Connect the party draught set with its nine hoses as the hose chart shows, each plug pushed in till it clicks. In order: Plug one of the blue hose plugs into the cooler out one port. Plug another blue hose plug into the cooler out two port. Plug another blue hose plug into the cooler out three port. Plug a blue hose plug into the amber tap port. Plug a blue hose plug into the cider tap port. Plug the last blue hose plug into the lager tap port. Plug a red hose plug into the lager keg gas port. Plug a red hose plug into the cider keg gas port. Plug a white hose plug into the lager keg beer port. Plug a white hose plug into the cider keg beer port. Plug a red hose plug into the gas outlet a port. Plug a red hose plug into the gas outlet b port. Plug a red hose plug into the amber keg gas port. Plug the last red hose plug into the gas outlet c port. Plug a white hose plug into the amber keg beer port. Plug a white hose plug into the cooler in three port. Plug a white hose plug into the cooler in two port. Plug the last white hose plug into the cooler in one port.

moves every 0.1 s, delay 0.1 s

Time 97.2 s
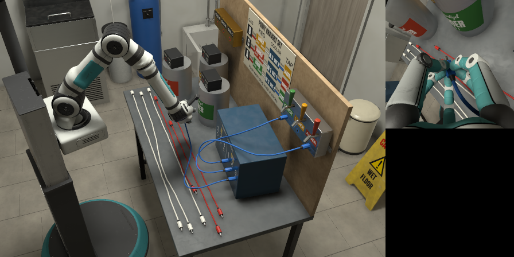C543 R493809614514565575483576437014t500487642i512496641m511511642r489511642l487496641e431684569

R516473450499519499500
R518474449499519499500i473508477m477479476r522478476
R520475449499519499500
R522477450498518498500
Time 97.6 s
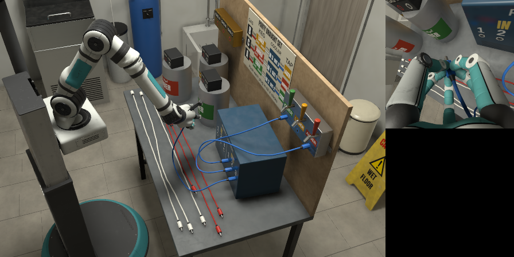C543 R501798591535566567466575444014t500487642i512496641m511511642r489511642l487496641e419676561

R523478450498518498500
R524479450499517498500
R525479450500517497500
R525480450500517497500
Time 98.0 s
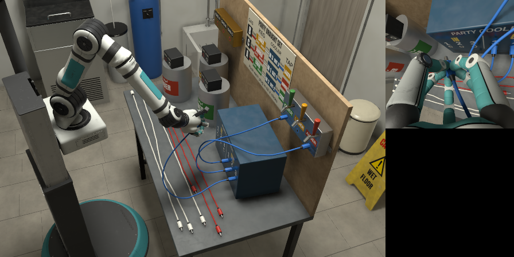C543 R512788569553565554455576453014t500487642i512496641m511511642r489511642l487496641e412673557

R525479450500516497500
R525479450500515497500
R527480451500515497500
R530480454500514496500t500518487m477479476r523479475l528509475
